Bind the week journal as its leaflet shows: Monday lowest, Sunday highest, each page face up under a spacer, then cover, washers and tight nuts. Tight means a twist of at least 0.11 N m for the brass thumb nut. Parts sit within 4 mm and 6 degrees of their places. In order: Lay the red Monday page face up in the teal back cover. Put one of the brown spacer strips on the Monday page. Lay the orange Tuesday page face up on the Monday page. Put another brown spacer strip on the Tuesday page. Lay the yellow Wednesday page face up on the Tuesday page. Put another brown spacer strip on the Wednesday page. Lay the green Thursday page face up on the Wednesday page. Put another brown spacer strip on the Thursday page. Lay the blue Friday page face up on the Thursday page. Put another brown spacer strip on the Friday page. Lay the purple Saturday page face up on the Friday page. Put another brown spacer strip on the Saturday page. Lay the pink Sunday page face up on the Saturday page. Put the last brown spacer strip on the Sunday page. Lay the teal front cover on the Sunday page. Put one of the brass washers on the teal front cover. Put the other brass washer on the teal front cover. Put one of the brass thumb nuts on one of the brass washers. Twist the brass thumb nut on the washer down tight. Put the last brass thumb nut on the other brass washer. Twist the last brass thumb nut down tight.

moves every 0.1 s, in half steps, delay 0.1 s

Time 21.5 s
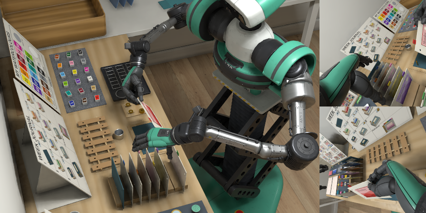C544 R490850616547525415423558474000t515541624i523552626m506553625r490542556l478541551e532839736 L505839544479598508593522471096t515512623i521394624m504394625r487393622l472396602e617816522

R489530508518508453500
R491536504518508453500
R491538501516506451500
R491538501516506451500
R491538501516508454500
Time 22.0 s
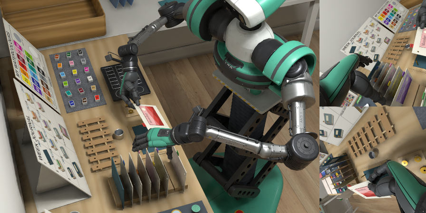C544 R487859617550516415456589491000t515541624i523552626m506553625r490543556l478541551e522835733 L505839544480598508593522471096t515512623i521394624m504394625r487393622l472396602e617816522

R494538502515506459500
R496538501513504466500
R499538498511504470500
R500536500510504473500
R500528500508504480500
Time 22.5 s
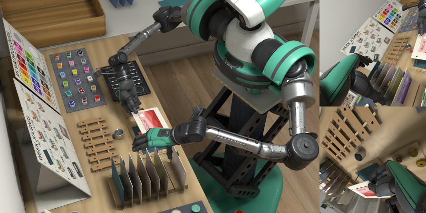C544 R485869617550509414489599504000t515541624i523552626m506553625r490543556l478541551e516837727 L505839544480598508593522471096t515512623i521394624m504394625r487393622l472396602e617816522

R500516500505502489500
hold
hold
hold
R502506499503504500500
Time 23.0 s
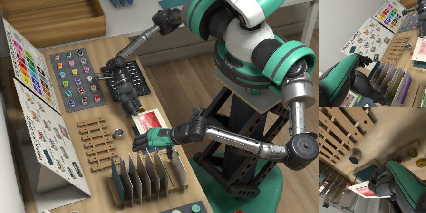C544 R485872617549508413496600507000t515541624i523552626m506553625r490543556l478541551e516839725 L505839544480598508593522471096t515512623i521394624m504394625r487393622l472396602e617816522

R503512500506508501500
R503514500506506501500
R503512500504506499500
R502512499503504500500
R500512500
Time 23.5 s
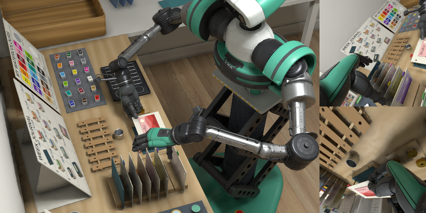C544 R486876617545511411497599511000t515541624i523552626m506553625r490543556l478541551e516839726 L505839544480598508593522471096t515512623i521394624m504394625r487393622l472396602e617816522

hold
hold
hold
R500500500503500500500
R500500497507500503500
R500498497510500503500
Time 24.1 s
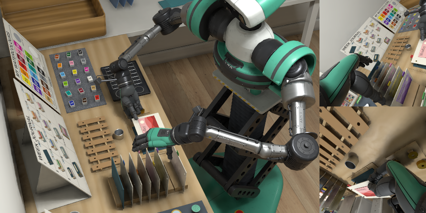C544 R486877617544512411496599512000t515541624i523552626m506553625r490543556l478541551e516839726 L505839544480598508593522471096t515512623i521394624m504394625r487393622l472396602e617816522

R502498499510500503500
R502500499510500503500
R500500497510500503500
R500500497510498503500
R500498497510498503500
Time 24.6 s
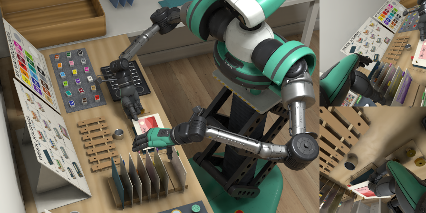C544 R486877617544521412494598520000t515541624i523552626m506553625r490543556l478541551e514837725 L505839544480598508593522471096t515512623i521394624m504394625r487393622l472396602e617816522

R502498496510500503500
R502498496510500503500
R502500499510500503500
R500500497507500503500
R500500497504500502500
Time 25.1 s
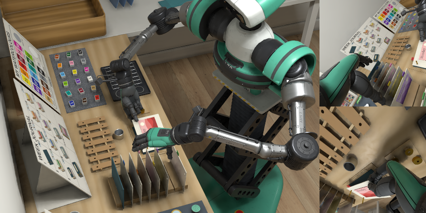C544 R486878616543531415491595529000t515541624i523552626m506553625r490543556l478541551e511837723 L505839544480598508593522471096t515512623i521394624m504394625r487393622l472396602e617816522

hold
hold
R502498499503500500500t501514495i499493497m499494497
R502498499504500499500t500505498i500498499m500498499
R502498499506500501500t500499500i500501500m500501500
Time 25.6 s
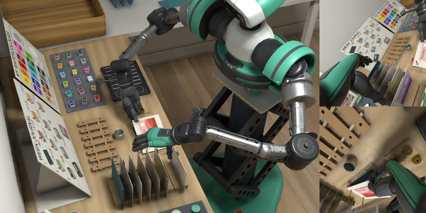C544 R486878616543533416490594531000t515541624i523552626m506553625r490543556l478541551e510836722 L505839544480598508593522471096t515512623i521394624m504394625r487393622l472396602e617816522

R500498500507500503500t500499500i499502500m500501500
R500500503508500504500t500498500i500502500m500502500
R499502506512500503500t500498500i500502500m500502500
R499504506515500504500t500494500i500507500m500506500r500499501l500499501
R498504504516500505500t501495500r500497503l501498503
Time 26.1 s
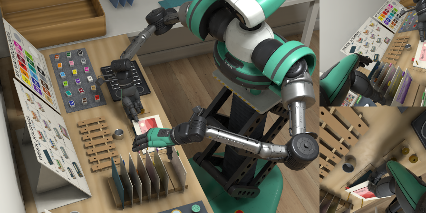C544 R486878617542540419488591539002t514538624i523555626m506556626r490543556l478541551e509836721 L505839544480598508593522471096t515512623i521394624m504394625r487393622l472396602e617816522

R499506506516498505500r500498506l501498505
R498504504518500504500
R498506504519500506500r500500503
R499506506520500508500r500500502l500501503
R499500508523500508500i501500500r500500502
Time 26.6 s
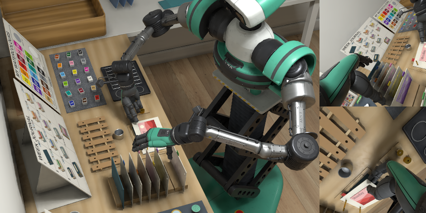C544 R485880618540555427483583553013t515533624i523561626m506561626r490541562l479539556e506836717 L505839544480598508593522471096t515512623i521394624m504394625r487393622l472396602e617816522

R494490509525500507500r500500502l500500503
R481466508525498507500r500500502
R469444508525498507500r500500502
R467442506522500506500r500500502
R475454503516500505500e473480473
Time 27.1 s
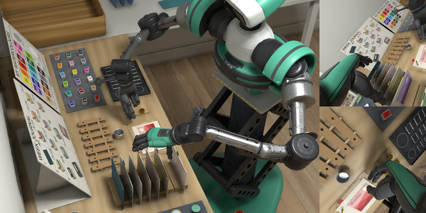C544 R481875621536572441478568570013t515533624i524561626m506561626r490540565l478539559e500835710 L505839544480598508593522471096t515512623i521394624m504394625r487393622l472396602e617816522

R487474502e483482487
R496490501e493492497
R500500500500500500500 Le502494499
hold
hold
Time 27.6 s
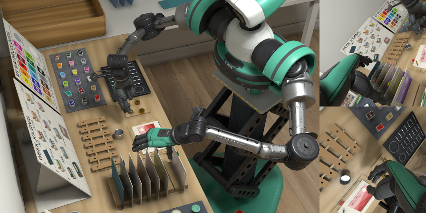C544 R477869622534577446476562575013t515533624i524561626m506561626r490540566l479539559e496832706 L505840544480598509593522471096t515512623i521394624m504394625r487393622l472396602e617816522

hold
Rt499495502i499506502m500497497
Rt499482503i498521503m499486485
Rt499467502i496534501m499482467
Rt501462498i494536497m500488459
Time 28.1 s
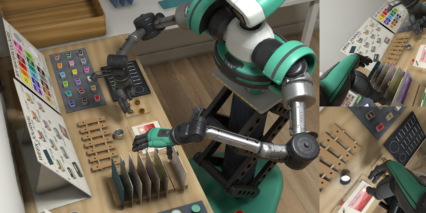C544 R477869622534577446476562575020t514527626i523569628m506556621r490540566l479539559e496832706 L505840544480598508593522471096t515512623i521394624m504394625r487393622l472396602e618815522

Rt501471496i493524495m501497467
Rm501501482
Rm501500492
Ri499502499
R500498500501498502500t500503501i500497501
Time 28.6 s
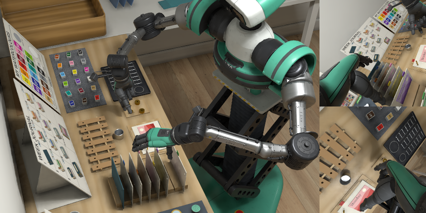C544 R477869622534577446476562575071t515488623i516605624m506544576r490540566l479539559e496832706 L505839544480598508593522471096t515512623i521394624m504394625r487393622l472396602e618815522

R494496499500486510500t500508501i500492501e490482507
R487492499497470520500t500511501i500488501
R478490501494456529500t500512500i500490500
R476488500493446535500t500510497
R474486502494442539500t500511491i500494490
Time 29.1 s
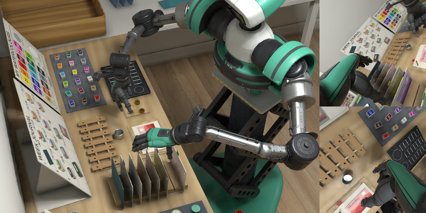C544 R475868622533581452454559566053t515499624i515591626m507543574r490540566l479539559e495828708 L505839544480598509593522471096t515512623i521394624m504394625r487393622l472396602e617816522

R474486502492440540500t501513483i500489484
R474488502492438540500i501489483
R474488502493440542500t500510490i501490490
R474488502492440540500t500511497i501490497
R474488502494438539500t500507499i500498499
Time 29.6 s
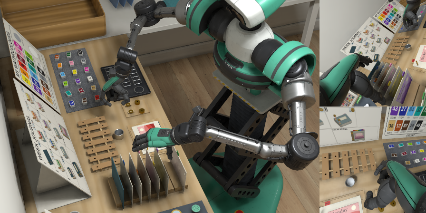C544 R468865623527589463412538528030t517515608i516578609m507543574r490540566l479539559e497821718 L505839544480598509593522471096t515512623i521394624m504394625r487393622l472396602e617816522

R474492502493438537500t500503499i500498499m500500499r500500499
R474496502493436535500t500497500i500497500m499500500r500499500
R474502502496434528500t501500500r500499500
R472506503498432524500i501496500m500500501r500500501
R472512503499432523500t500504500i500498500r500501500 L500500500
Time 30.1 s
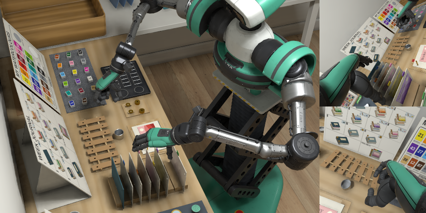C544 R460864623515595472407504464020t517522607i517570608m506543574r490540566l479539559e501811727 L505839544479598509593522471096t515512623i521394624m504394625r487393622l472396602e617816522

R471516501500430520500t500501500
R471520501503430518500t500504498i501495498m500500498r500500498l500500499
R473520500505430516500t500501500i500499500m500501500r500499500l501500500
R473522500505428516500t500502500i500498500m500501500r499500500
R474522502505428516500i499502501m500500501r500500501l500500501
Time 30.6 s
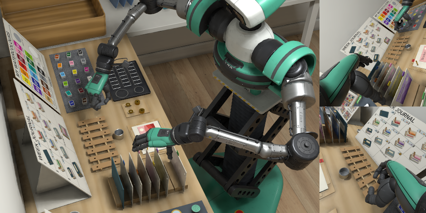C544 R453868624512598482442493419013t517526606i518566607m506543573r490540565l478539559e500813725 L505840544479598508593522471096t515512623i521394624m504394625r487393622l472396602e617816522

R477520499505428516500
R477522499505426516500
R477522499505428516500
R480524500505434516500
R486534501504456512500
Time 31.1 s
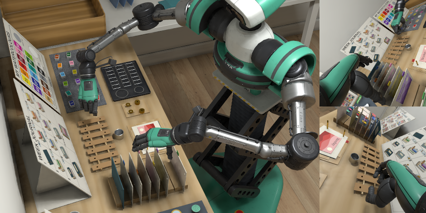C544 R445874625505600494513493401013t517527606i517567608m506544574r490540566l478539560e494824711 L505840544480598508593522471096t515512623i521394624m504394625r487393622l472396602e617816522

R494542502504480505500
R500528503
hold
R500500500
hold
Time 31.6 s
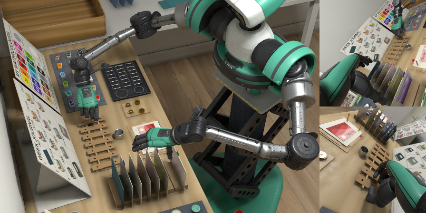C544 R443882625500600497533497406013t517527606i517567608m506544574r490540566l478539560e493828703 L505839544480598508593522471096t515512623i521394624m504394625r487393622l472396602e617816522

R500502500
R497514500498502501500
R497528500497504502500e504504502
R497530500
R500522500
R502512499500502500500
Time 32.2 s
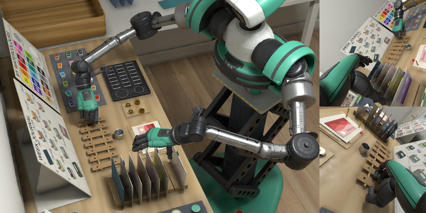C544 R442886625499600495532496405013t517527606i517567608m506544574r490540566l478539560e493829703 L505839544479598508593522471096t515512623i521394624m504394625r487393622l472396602e618816522

hold
hold
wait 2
Rt501505500i501495500
R500500500
Ri501495500
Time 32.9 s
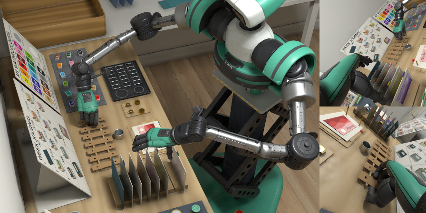C544 R442888625499600495531496405012t517528606i517566608m506544574r490540566l478539560e493829703 L505840544480598508593522471096t515512623i521394624m504394625r487393622l472396602e618816522

Rt500498500i500499500
Rt500501499i500497498m500500499r500500499l501500499
Rt500502498i500496498m500500497r500500497l501500497
Rt500504498
Ri501495499m500500497r500500497
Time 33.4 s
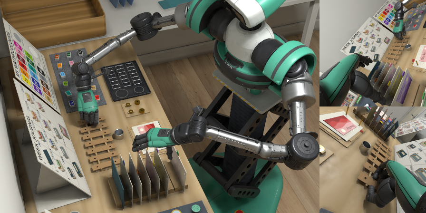C544 R442888625499600495531496405009t518529606i518563608m506544573r490540565l479539559e493829703 L505840544480598508593522471096t515512623i521394624m504394625r487393622l472396602e618816522

R500490500t500503499i501495498m500500497r500500497l500500498
R502472499m500500497l500500498
R516454491m500500497r500500497l500500498
R539444479m500500497r500500497l500501498
R559450469
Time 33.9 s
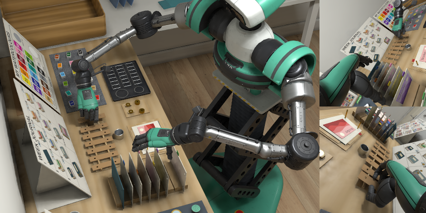C544 R443884624499600495531496405009t518529606i518564608m506544569r490540561l479539555e493828705 L505840544480598508593522471096t515512623i521394624m504394625r487393622l472396602e618816522

R575466460m500500497r500501498l500501498
R585482453
R588492451
R588496451500498500500m500501499r499502499l500501499e501500502
R589498453
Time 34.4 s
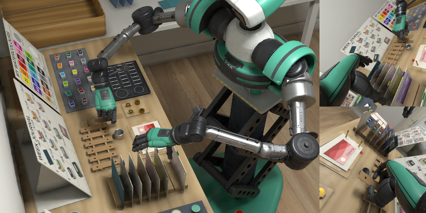C544 R461875614499600496531496405009t518529607i518564608m506544565r490541558l478541553e494826709 L505840544480598509593522471096t515512623i521394624m504394625r487393622l472396602e618816522

R589496453
R591496452
R588496451
R588496451
R586498455
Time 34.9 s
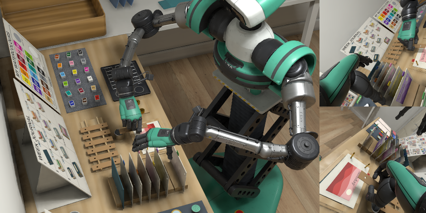C544 R486874601499600496532496405009t518529607i518564608m506545564r490542557l478542552e494829705 L505840544480598508593522471096t515512623i521394624m504394625r487393622l472396602e617816522

R578502458
R563510467
R542516477
R523516488
R509508496
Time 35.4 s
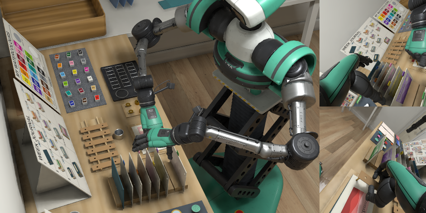C544 R506876590499600496532496405009t518529607i518564608m506545564r490542557l478542552e495836697 L505840544480598508593522471096t515512623i521394624m504394625r487393622l472396602e617816522

R503502500
hold
hold
R500502500497498502500
R501506502495498506500
R501510502494498509500
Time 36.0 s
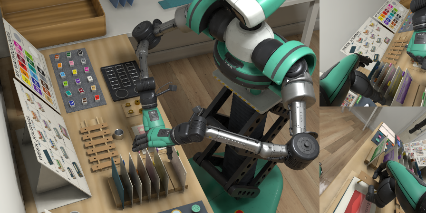C544 R507878589499600495532495405009t518529607i518564608m506545564r490542557l478542552e496836697 L505840544480598508593522471096t515512623i521394624m504394625r487393622l472396602e618816522

R501510502495498506500
R500510500
R500510500498500501500
R500506500
hold
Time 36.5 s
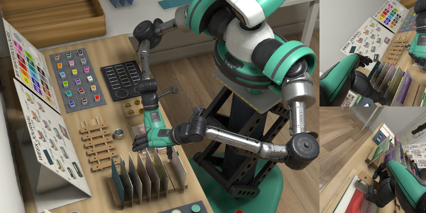C544 R507881589494599491534494406009t518529607i518564608m506545564r490542557l478542552e497837699 L505840544480598508593522471096t515512623i521394624m504394625r487393622l472396602e618816522

R500500500
hold
R500502500t499503498
R500508500
R500518500
R500524500
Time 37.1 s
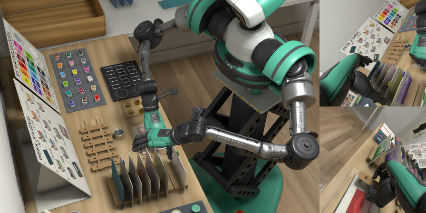C544 R507882589494599491534494406009t518530606i518564608m506545564r490542557l478542552e497837699 L505840544480598508593522471096t515512623i521394624m504394625r487393622l472396602e618816522

R501524502499498498500
R503524500
R502520499
R500512500
hold
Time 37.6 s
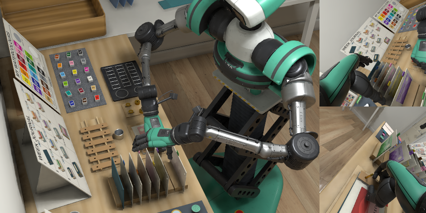C544 R508888589495599491534493406009t518530606i518564608m506545564r490542557l478542552e498839699 L505840544480598508593522471096t515512623i521394624m504394625r487393622l472396602e618816522

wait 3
Rt499502499i501496498
R500498500t499501500i500499500
R500496500t500499500i500501500
R500492500t500498500i500502500
R500476500t500497501i500503500
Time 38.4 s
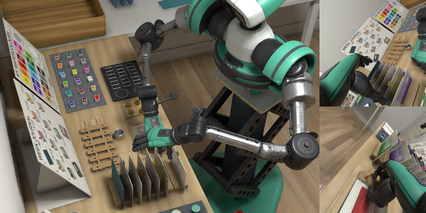C544 R507888589495599491534493406009t518529607i518564609m506545564r490542557l478542552e498839699 L505840544480598508593522471096t515512623i521394624m504394625r487393622l472396602e618816522

R498456501t499495501i499506500m500499503r500500502l500500502
R495438511t499496500m500500506r500499504l500500503
R495430521i499503499m500499507l501498505
R492438526t500500499i500500499m500500506l500499503
R490456527m500500504r500500502
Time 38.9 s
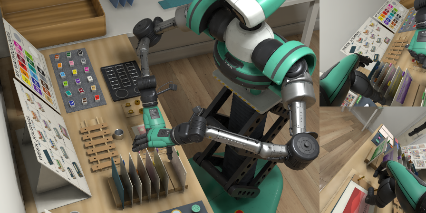C544 R507876591495599490534493406018t517524607i517570608m506544569r490541561l478541555e496835701 L505840544480598509593522471096t515512623i521394624m504394625r487393622l472396602e618816522

R494476519m500500503r500500502l500500502
hold
Rr500500502
Rr500500502l501500501
hold
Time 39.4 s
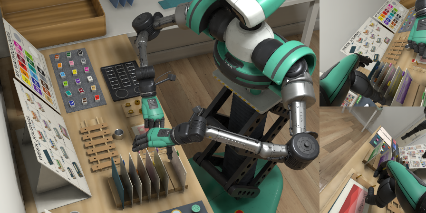C544 R506870595495599491534493406017t517525606i517569607m506543574r490541563l478540558e495831705 L505840544480598509593522471096t515512623i521394624m504394625r487393622l472396602e618816522

Rt500498504i500504506m500500504
Rt501488514i500515515m499502521r500499501l500499501
Rt502475517i502527516m498522542
Rt498468512i506527510m500555545r500499501
Rt498475504i505520502m501554529
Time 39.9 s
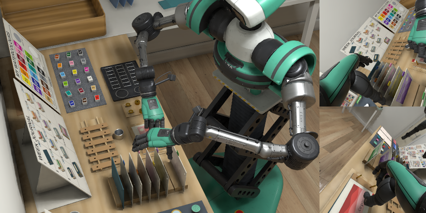C544 R506870595495599491534493406049t518507622i518591624m505553607r490540566l478539559e495831704 L505840544480598508593522471096t515512623i521394624m504394625r487393622l472396602e618816522

Rt498488500i505509500m502537511
Rt499495499i502504499m501518500
hold
R499498498499500498500t499503501i500495501m500499499
R494496495498506494500t499509501i500489501m500490499
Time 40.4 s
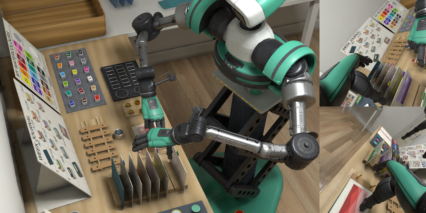C544 R506870595495599491534493406096t515488623i523605624m506605625r490540566l478539560e495831704 L505840544480598508593522471096t515512623i521394624m504394625r487393622l472396602e618816522

R487492492496514491500t500511501i500484501m500488500
R479486488492522486500t500512500i501487500m500488500e500494507
R471482484489528481500t500511500i501488500m500488500
R470482482488530479500t500512500i500488500m500488500
R470484482489530478500t500513500i500488500m500488500
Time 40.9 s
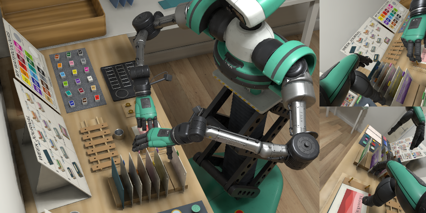C544 R501867592506598484516483403066t515505624i524585625m506587625r490540566l478539560e495831706 L505839544479598508593522471096t515512623i521394624m504394625r487393622l472396602e618815522

R469482481489530478500t500511500i500488500m500488500
R470482482488530479500t500510500i500488500m500488500
R470482482488532479500t500510500i500488500m500488500
R470482482488532479500t500510500i500488500m500488500
R472482481488530479500t500510500i500495500m500493500
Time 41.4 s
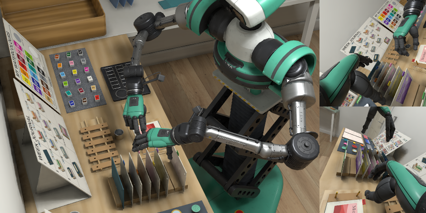C544 R493861586519593469483472405031t515521625i524566625m506568625r490540566l478539560e497832707 L505840544480598508593522471096t515512623i521394624m504394625r487393622l472396602e618815522

R472482481488530479500t500511500i500496500m500495500
R472482481489532478500t500502499i499497499m500498499
R471484484489532478500t500505498i499495499m500495499r500501498l501501498
R473484483488532479500t500503500i500499500m500498500r500501500l501500500
R473482483489532481500t500504500m500499500
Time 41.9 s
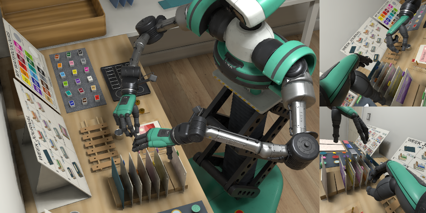C544 R486857581526586455455470416014t515530624i523559625m506561625r490540566l478539559e499836706 L505840544480598508593522471096t515512623i521394624m504394625r487393622l472396602e618815522

R473484483488530479500t500505499i500499499m500499499r500500498l500500498
R474486482488530479500t500501500i500501500m500501500r500499501l500500501
R478492484486528478500m500501501l500500501
R484500485484524475500t500498501m500501501r500500502
R491510487478520474500
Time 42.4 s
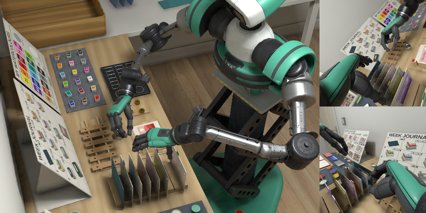C544 R479853575527572436426474438010t515534624i524560625m506560625r490540566l479539560e503843702 L505840544480598508593522471096t515512623i521394624m504394625r487393622l472396602e618815522

R497518490477518475500
R501524492476516473500
R505526489476514473500
R505528489476512473500
R505528489476512473500
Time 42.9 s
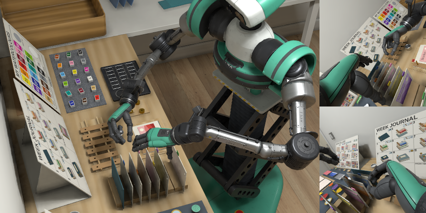C544 R479857571532548419412483455011t515534624i524560625m506560625r490540566l479539560e513853700 L505840544480598508593522471096t515512623i521394624m504394625r487393622l472396602e618815522

R506526491476514473500
R506524491477512475500
R504520492482510481500
R504512495486508488500
R502506499
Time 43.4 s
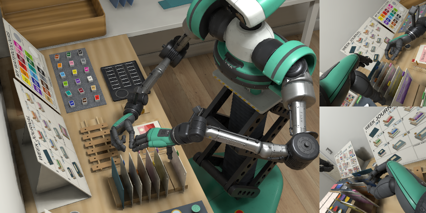C544 R480862568531524408406494466011t515534624i524560625m506560625r490540566l479539560e523860697 L505840544480598508593522471096t515512623i521394624m504394625r487393622l472396602e618815522

hold
hold
R505504486
R511506475
R512506469
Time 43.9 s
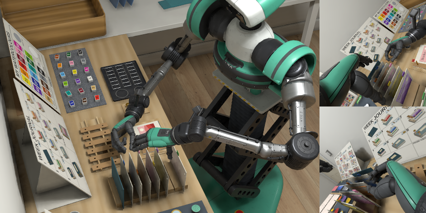C544 R480863566531522407406495467011t515534624i524560625m506560625r490540566l479539560e526862695 L505839544480598508593522471096t515512623i521394624m504394625r487393622l472396602e618815522

R510504473
R508504477
R506504481
R505502489
hold
